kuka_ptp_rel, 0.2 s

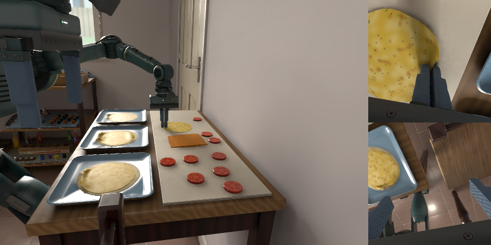R joints 134 60 -106 107 -63 105 -133, 383 -290 232, -1 0 -100, 0 -100 0, 110. L joints 111 43 -123 90 105 -71 -42, 513 257 21, 2 0 -100, -99 -14 -2, 3. Torso joints 266. Base. Camera 546 -599 310, 5 95 -31, 100 -4 3

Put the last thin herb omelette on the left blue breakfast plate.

L: PTP_REL {A1 0.20, A2 0.04, A3 0.15, A4 -0.10, A5 0.14, A6 -0.33, A7 -0.14}
L: GRIP(0.0)
